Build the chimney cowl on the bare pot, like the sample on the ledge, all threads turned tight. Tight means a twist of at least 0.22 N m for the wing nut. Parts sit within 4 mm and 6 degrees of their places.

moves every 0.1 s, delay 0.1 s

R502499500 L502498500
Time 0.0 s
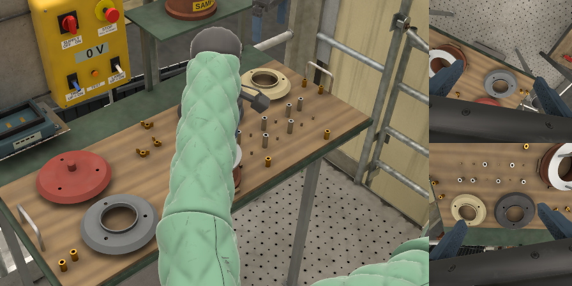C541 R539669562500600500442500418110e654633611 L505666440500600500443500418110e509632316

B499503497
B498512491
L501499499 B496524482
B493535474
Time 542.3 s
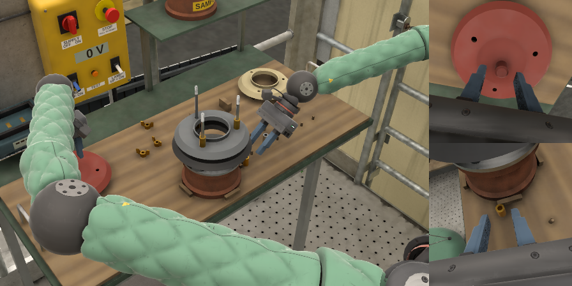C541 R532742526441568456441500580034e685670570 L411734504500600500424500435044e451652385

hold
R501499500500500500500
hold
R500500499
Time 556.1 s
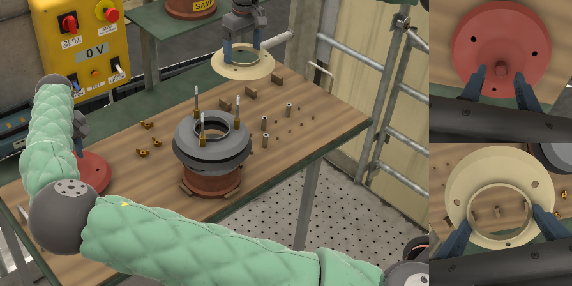C541 R522687559500600500423500436093e649639564 L411734503500600500424500435044e451651385

R482480452e469491489
R482482450e468492488
R482484450e468494488
R481486449e466494487
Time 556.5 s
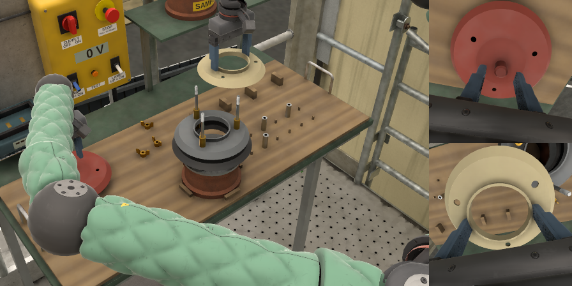C541 R513679538500600500423500436093e639632559 L411734503500600500424500435044e451651385

R481492449e465496486
R483497453e467500487
R488504463e473504490
R492510475e480507494
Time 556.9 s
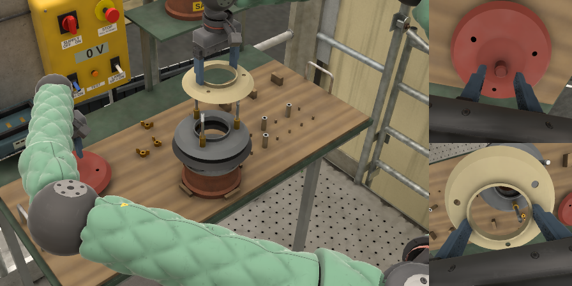C541 R505676517500600500423500436093e626628553 L411734503500600500424500435044e451651385

R497515489
R501515498
R502510500
hold
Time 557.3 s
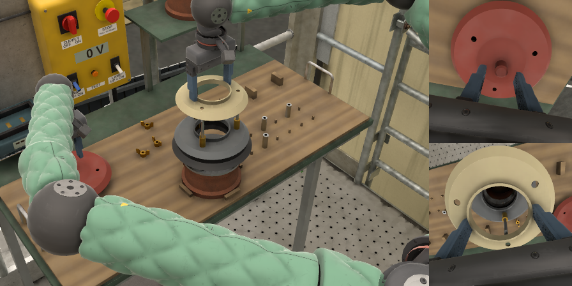C541 R502682510500600500423500436093e622630553 L411734504500600500424500435044e451651385

hold
hold
hold
hold
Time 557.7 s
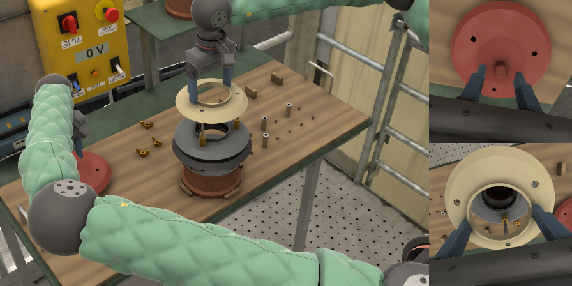C541 R502683510500600500423500436093e622631553 L411733503500600500424500435044e451651385

R503498501
R503498501
hold
hold
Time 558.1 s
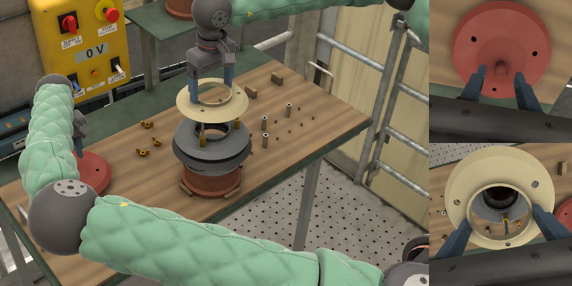C541 R503683511500600500423500436093e623631553 L411734503500600500424500435044e451651385

hold
R501499500
R501501499
R501503499
R501503500500500501500
R502503500
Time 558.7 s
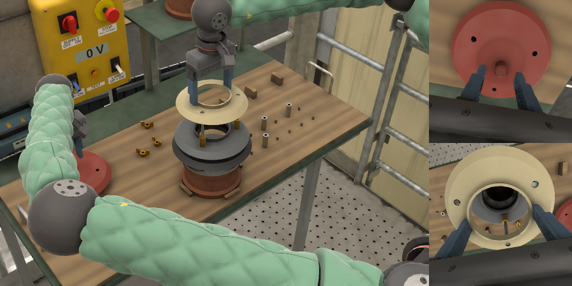C541 R502684510500600500423500436093e622631553 L411734503500600500424500435044e451651385

R502503500
hold
hold
hold
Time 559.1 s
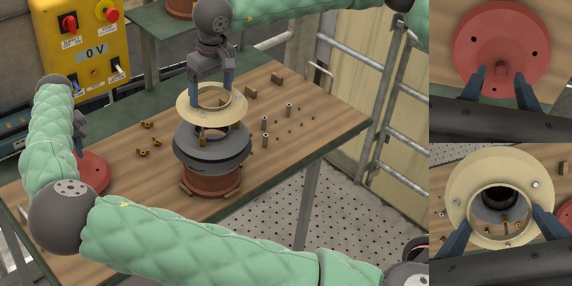C541 R503686511499600500423499436093e623632553 L411734503500600500424500435044e451651385

hold
R502508499
R501519500
R501528500
R501530500e492519502
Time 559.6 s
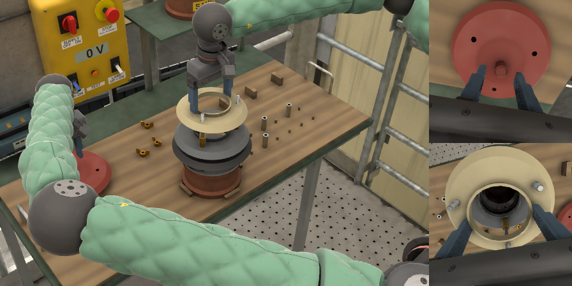C541 R502692511499600500423500436093e622635554 L411733503500600500424500435044e451651385

R501526499e492516501
R501518499500500500517e494513501
R502507499
hold
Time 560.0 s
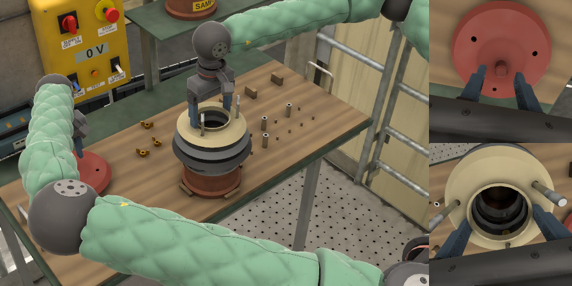C541 R502702511499600500423500436093e621639555 L411733504500600500424500435044e451651385

hold
hold
hold
R501487500
R501476500
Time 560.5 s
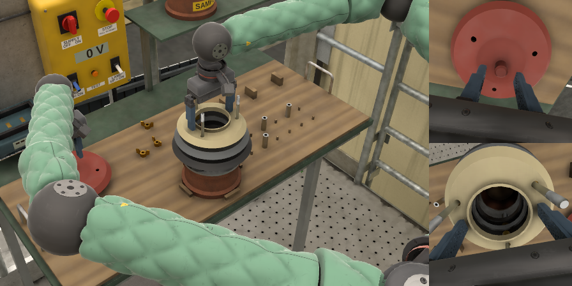C541 R503702510499600500423500436110e621639555 L411734503500600500424500435044e451651385

R504476503499501500500
R508484507498502498500
R517491521495505496500
R526496532492508494460
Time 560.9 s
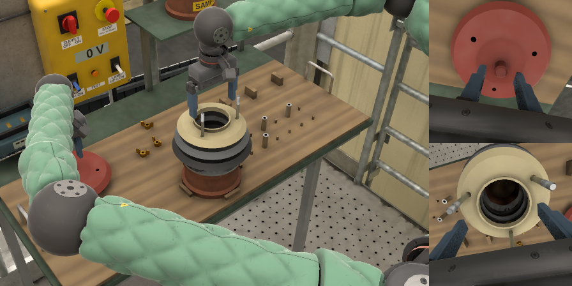C541 R504693513501600498422500437110e623637555 L411733503500600500424500435044e451651385

R534502541489510493460e527518515
R535507540488510493460e526519514
R536513540488511492460e526524514
R534519537488511493460e523529513
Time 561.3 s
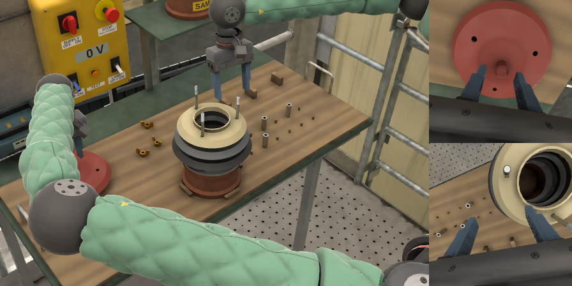C541 R518696530510598481414499450070e636641561 L411733504500600500424500435044e451651385

R533526535487511493500e522532512
R531529533486510494500e519532510
R528532532485510494500
R526535530485510495500
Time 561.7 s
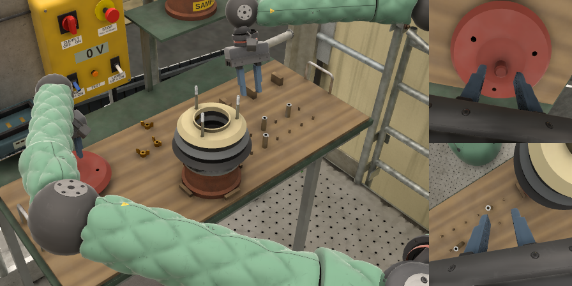C541 R531707545515590460407499464034e649652567 L411734503500600500424500435044e451651385

R523537527485510495500
R520541525485510496500
R516544521485510496500e503539502
R512543516485509497500e498537500
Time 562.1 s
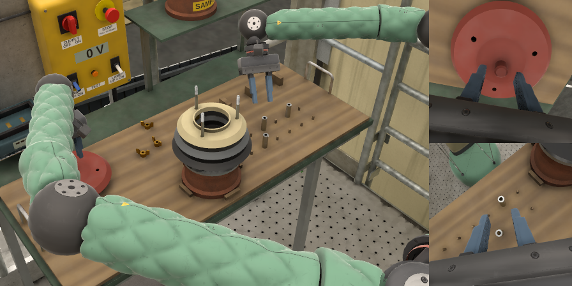C541 R540725557513578439402499479034e658668570 L411734503500600500424500435044e451651385

R508537511488507498500e493533499
R504527505493504499500
R501513500497502500500
hold
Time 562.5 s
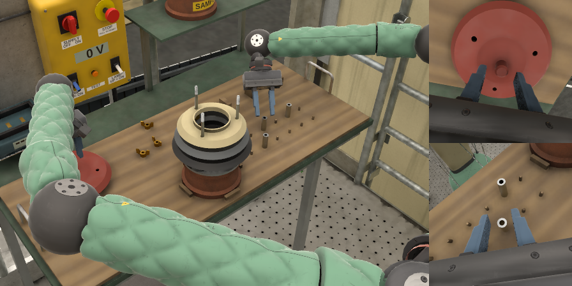C541 R542738561509567427401500487034e659680570 L411733504500600500424500435044e451651385

R501498499
hold
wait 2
R500499499
hold
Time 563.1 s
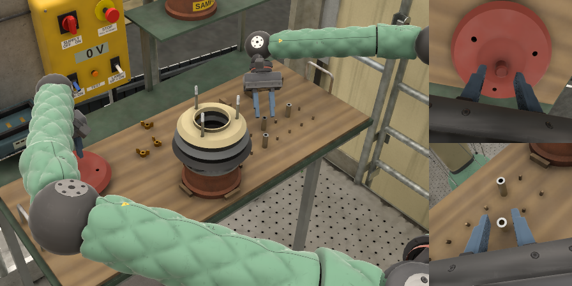C541 R542740561509567426401500488034e660681570 L411734504500600500424500435044e451651385

R500498499
hold
hold
hold
R502506499
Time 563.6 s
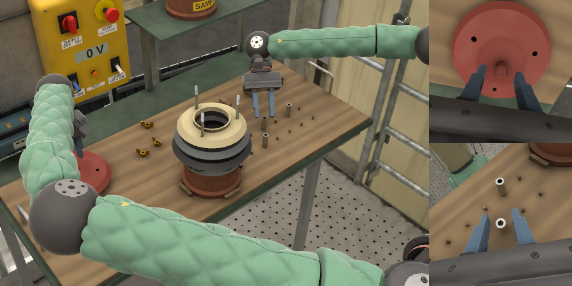C541 R542740560509567426401500488034e659681570 L411734503500600500424500435044e451651385

R503513499
R503515500
R502511500
hold
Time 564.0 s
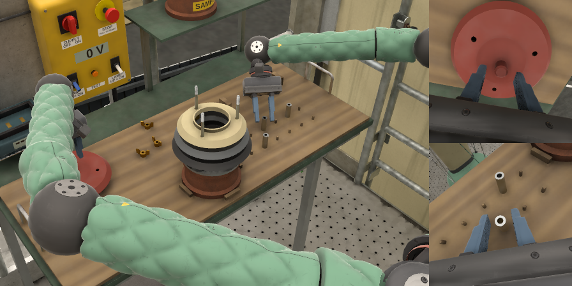C541 R543744560509567426401500488034e659683570 L411734503500600500424500435044e451651385

R501500499500500500500
R501498500500500500466
R501499500
hold
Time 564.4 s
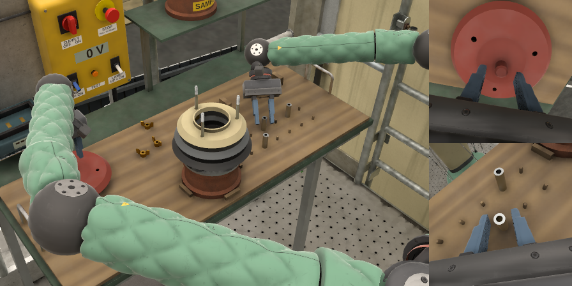C541 R543746560509567426401500488034e659684570 L411733503500600500424500435044e451651385

hold
hold
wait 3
R501486499
R500472499e491490500
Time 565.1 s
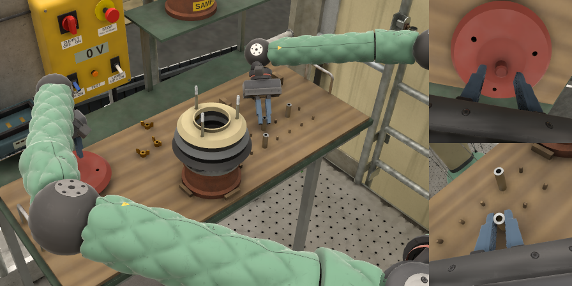C541 R543746560509567426401500488014e659684570 L411734503500600500424500435044e451651385

R496460495500501500500e490485500
R490454490500503500500e489483499
R483453485500503500500 Le501508512
R478453481500503500500e479486498
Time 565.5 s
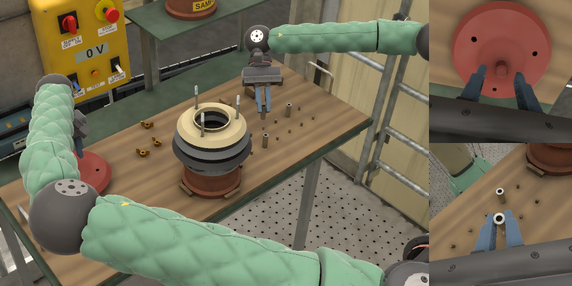C541 R540731558507567426401500490014e659677570 L411733503500600500424500435044e451651385

R475455477499504500500e476486497 Le502511510
R473452476499504500500
R474457475500504500500
R473457475500504501500
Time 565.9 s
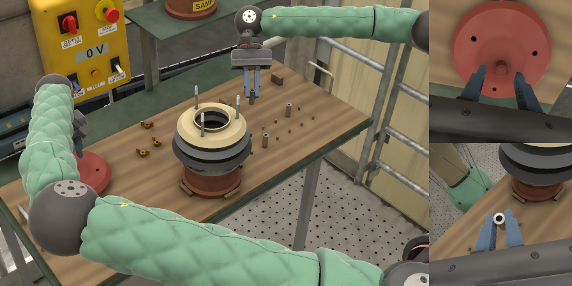C541 R530712550504567426400500495014e653668569 L411734504500600500424500435044e451652385

R472459474500504501500e471485493
R470460473500504500500e468483491
R468462472500503500500e464486490
R467464473499503501500e463490489
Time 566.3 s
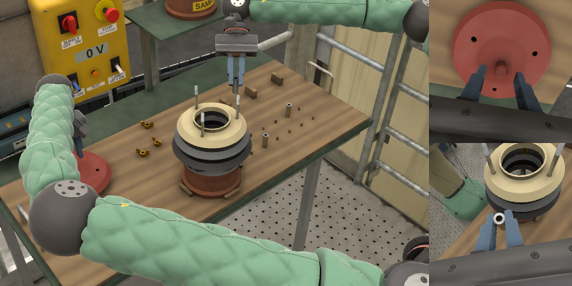C541 R518697540500567426400500500014e644660567 L411734503500600500424500435044e451652384

R465466472499504501500e462488487
R465469471500504500500
R467473473500504500500
R472480477500503501500
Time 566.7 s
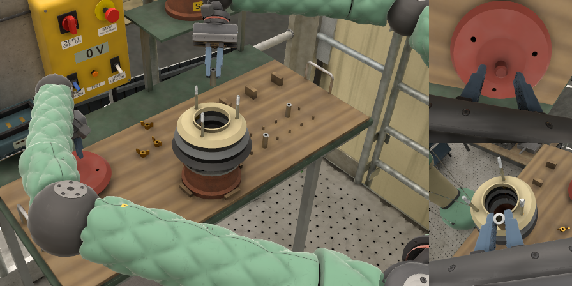C541 R502681527496567426400500506014e631653562 L411734503500600500424500435044e451652385

R483492487500502501500
R494500495
R500502499
hold
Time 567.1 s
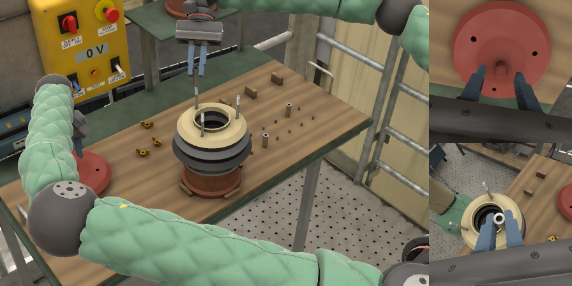C541 R493677520493567426400500508014e624651559 L411734503500600500424500435044e451652385

hold
hold
hold
hold
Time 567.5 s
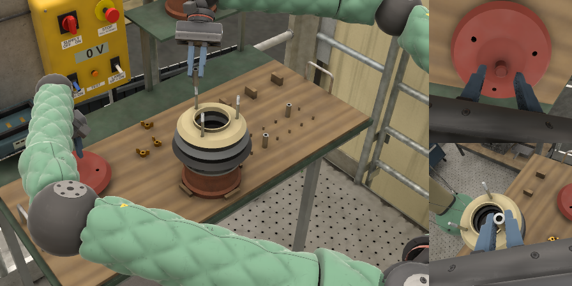C541 R493677520493567426400499509014e624651559 L411733503500600500424500435044e451652384

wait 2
R503499500
R503500500
R503502500
R502504500
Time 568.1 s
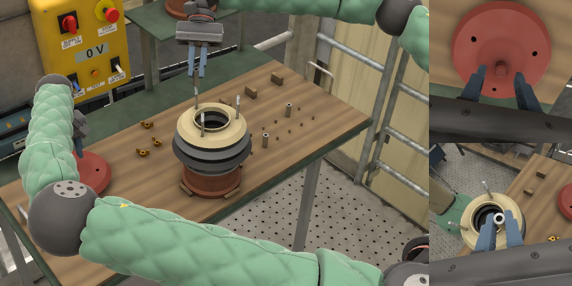C541 R493677520493567426400499509014e624651559 L411734503500600500424500435044e451652385

R502504500e491503497
R502504500e491503497
R502502500e493507498
hold
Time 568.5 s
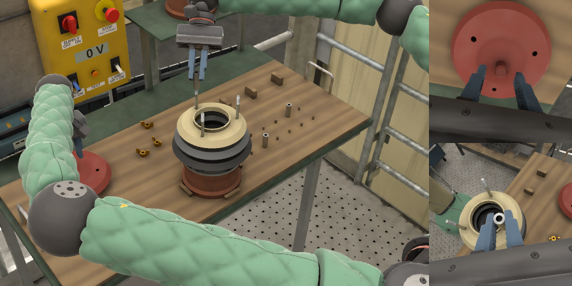C541 R493680520493567426400499509014e624651559 L411734503500600500424500435044e451652385

hold
R502499500500500499500
hold
hold
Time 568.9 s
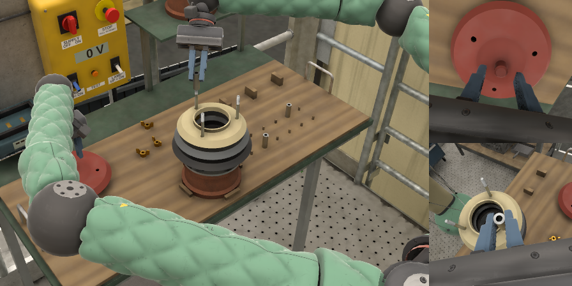C541 R493680520493566426400500509014e624652559 L411734503500600500424500435044e451652385

R502507499
R501517499
R501527500
R501530500
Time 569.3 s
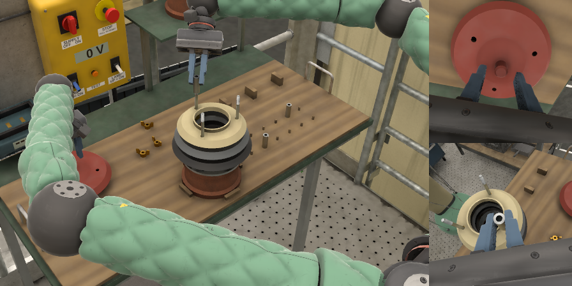C541 R493682520493567426400500509014e624654560 L411733503500600500424500435044e451652385

R501536500e494519499
R502520500501500500517
R502507499
hold
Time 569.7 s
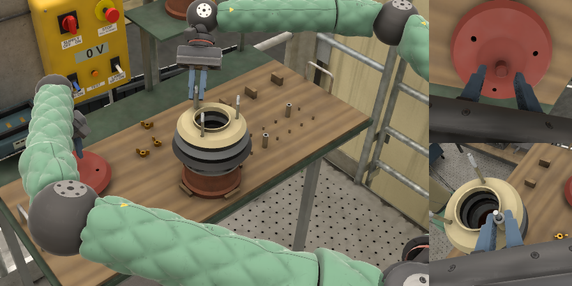C541 R493695520494567426400500509017e624659560 L411734504500600500424500435044e451652385

hold
hold
hold
hold
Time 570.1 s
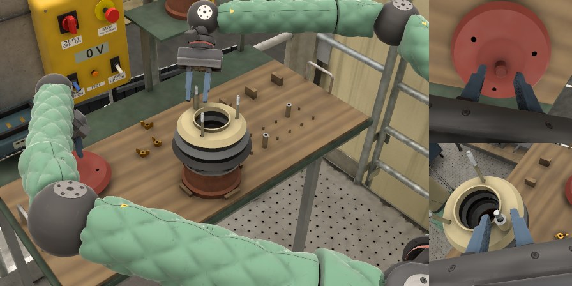C541 R493696520493567426400500509031e625659560 L411733503500600500424500435044e451652384

hold
hold
R503495510
R504494519
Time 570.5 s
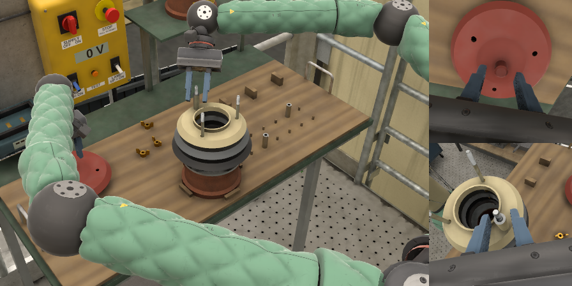C541 R493696520493567426400500509031e624659560 L411734503500600500424500435044e451652385

R505495521
R509499517
R520506517
R531513517500500500503e520510508
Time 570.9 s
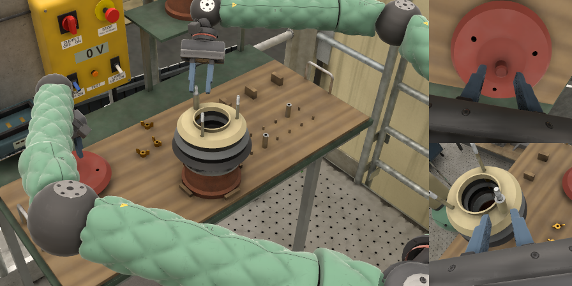C541 R496695529493567426400500509031e626660561 L411734504500600500424500435044e451652385

R540519517e527511510
R544522515
R544525512
R542527509
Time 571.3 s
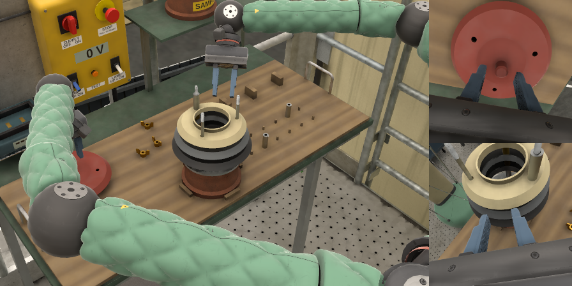C541 R512704536493567426400500509034e641663566 L411733503500600500424500435044e451652384

R542530507
R541531506e530517506
R539533505e527518504
R536536504e524518503
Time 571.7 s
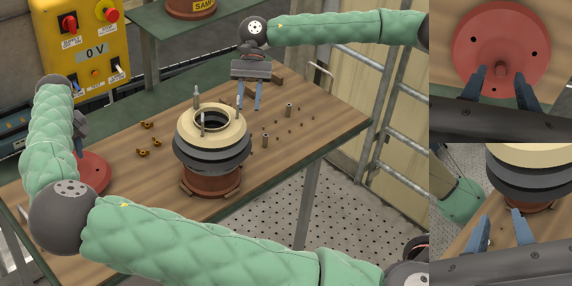C541 R529717539493567426400500509034e658670570 L411733503500600500424500435044e451652384

R531542503e518524501 Le501513511
R523538503e512523500
R515534502e503519500
R507525500e495515499 Le503504512
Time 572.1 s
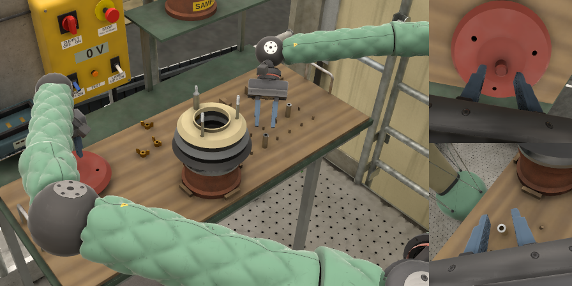C541 R541734540493567426400500509034e670677571 L411733504500600500424500435044e451652384

R502512500e493511499
Re493505499
hold
hold
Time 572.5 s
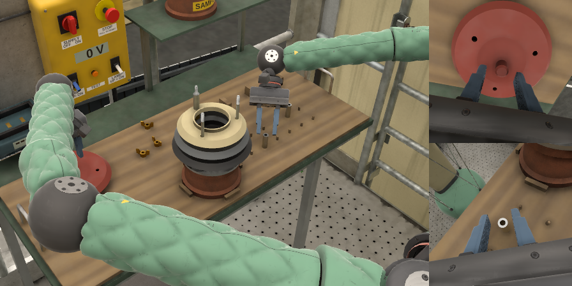C541 R542740541493567426400500509034e671680571 L411733504500600500424500435044e451650385

hold
hold
R500498499
hold
hold
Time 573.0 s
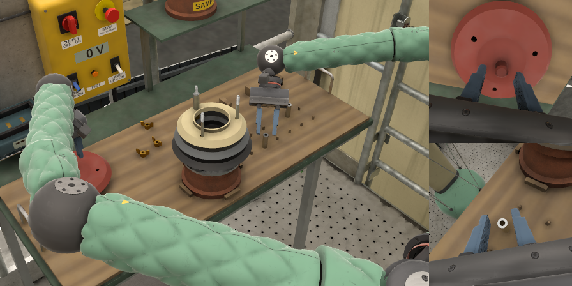C541 R542740540493567426400500509034e671680571 L411734504500600500424500435044e451651385

R500499500
hold
hold
R501506500
R502513500
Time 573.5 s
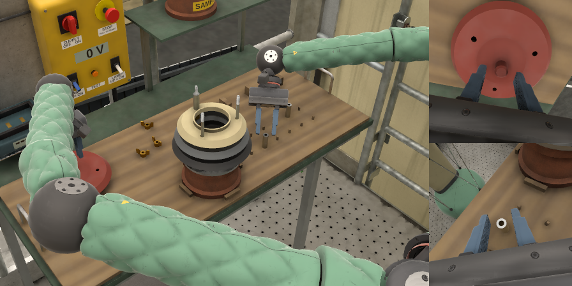C541 R542740541493567426400500509034e670680571 L411734504500600500424500435044e451651385

R502515500
R501510500
R501505499
R501501499
